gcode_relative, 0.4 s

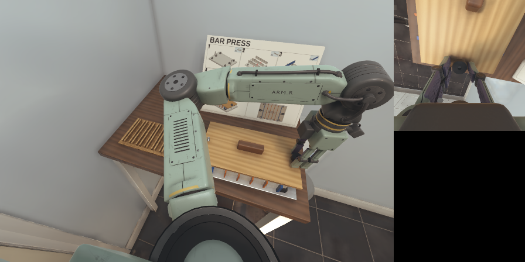R 553 -217 925, 0 -1 -100, 99 13 0, 38. Base. Head 14 50. Camera 231 18 1344, 63 15 -76, 24 -97 0

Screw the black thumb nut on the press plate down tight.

G91 G1 X0.2 Y-0.1 Z-0.2 A0.0 B0.2 C29.3 S37.7
